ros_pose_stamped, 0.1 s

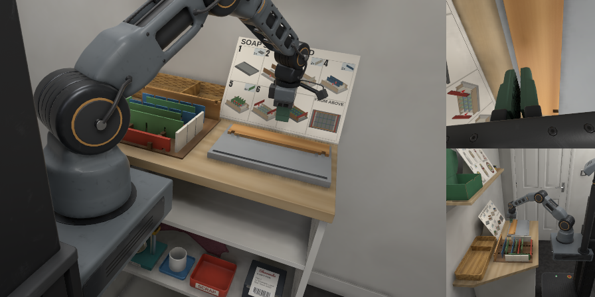R 580 -261 95, 14 -4 -99, -99 -3 -14, 5. Base. Camera -315 -343 415, 86 24 -46, 32 -94 11
pose: {position: {x: 0.5801, y: -0.2614, z: 0.0945}, orientation: {x: -0.713, y: 0.697, z: -0.064, w: 0.036}}
gripper: {position: 0.0055}
base: {forward: 0.0000, left: 0.0000, turn_left: 0.000}

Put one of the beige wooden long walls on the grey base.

pose: {position: {x: 0.5743, y: -0.2620, z: 0.0905}, orientation: {x: -0.715, y: 0.698, z: -0.039, w: 0.023}}
gripper: {position: 0.0455}
